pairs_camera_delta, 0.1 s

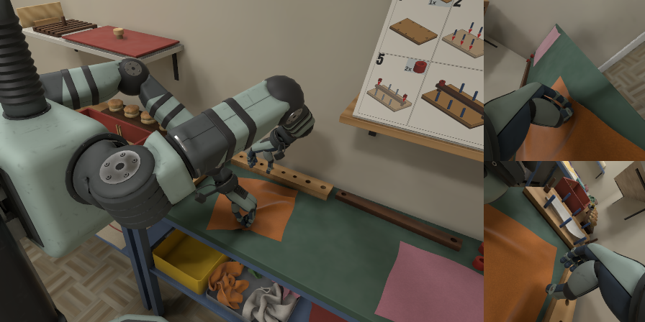R 57 20 1023, -2 81 59, -83 -34 44, 45, tips 13 10 104, 18 68 105, 3 68 105, -11 69 102. L 5 175 928, -2 82 57, -95 -19 25, 0, tips 14 -39 102, 17 -50 105, 3 -36 103, -11 -40 102. Base. Camera 694, 2 -81 -58

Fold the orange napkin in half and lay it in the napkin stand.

R: position x=+0 y=+0 z=+0 grip=-1 thumb thumb_x=+0 thumb_y=+0 thumb_z=+0 index index_x=+0 index_y=-1 index_z=+0 middle middle_x=+0 middle_y=+0 middle_z=+0 ring ring_x=+0 ring_y=+0 ring_z=+0 | L: position x=-4 y=-1 z=-2 rotation rx=+0.0 ry=+0.4 rz=+0.4 thumb thumb_x=+2 thumb_y=-16 thumb_z=-8 index index_x=+0 index_y=+15 index_z=-6 middle middle_x=+1 middle_y=+3 middle_z=-2 | base forward=+0 left=+0 turn_left=+0.0
